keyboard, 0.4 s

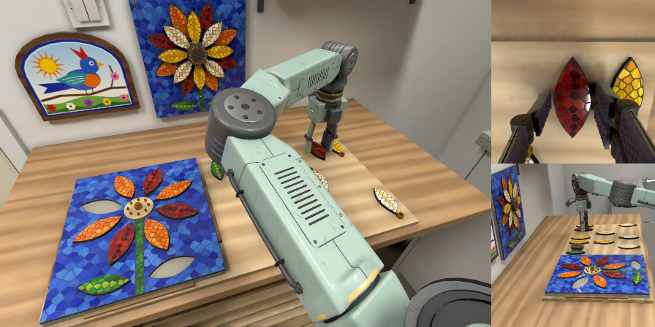R 214 450 616, 0 100 0, 95 0 30, 49. Base. Camera 485, 0 65 76, 100 -1 0

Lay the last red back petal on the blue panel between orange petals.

> x15
